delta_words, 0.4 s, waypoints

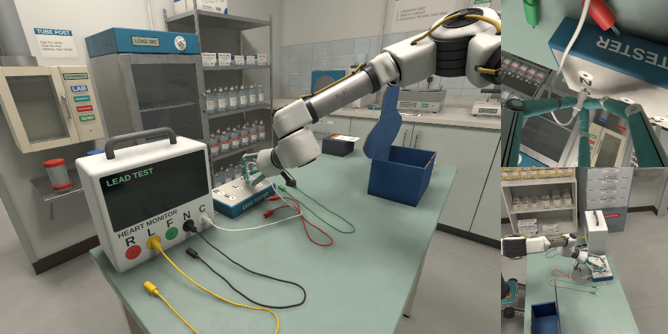R -27 318 762, -46 50 73, -86 -5 -51, 4, tips 0 -19 197, 4 1 199, -3 1 199. Base. Camera 387, -1 36 93, 100 4 0

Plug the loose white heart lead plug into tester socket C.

R down 5 tipright 1 open 44t500528489i461479475m539478474 B500500500
